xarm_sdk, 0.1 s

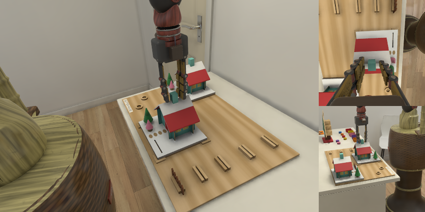R 437 192 166, 1 0 -100, -97 -22 0, 40. Camera 338 -312 475, 8 82 -57, 98 -17 -11
arm.set_servo_cartesian([437.0, 191.9, 165.5, -179.8, -0.2, -77.2])
arm.set_gripper_position(259)

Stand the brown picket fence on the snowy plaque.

arm.set_servo_cartesian([436.9, 189.4, 186.5, -179.8, -0.2, -77.2])
